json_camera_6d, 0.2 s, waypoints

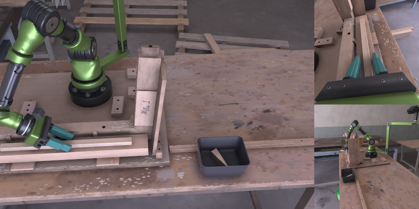R -287 120 1001, 78 42 46, 6 68 -73, 36. Camera 834, -1 -73 -68
{"arm": {"position": [-0.287, 0.120, 1.001], "rotation": [0.620, -0.597, -0.509, 0.059, 0.682, -0.729], "gripper": 0.036}}

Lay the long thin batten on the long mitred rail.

{"arm": {"position": [-0.289, 0.114, 0.994], "rotation": [0.620, -0.597, -0.509, 0.057, 0.681, -0.730], "gripper": 0.036}}
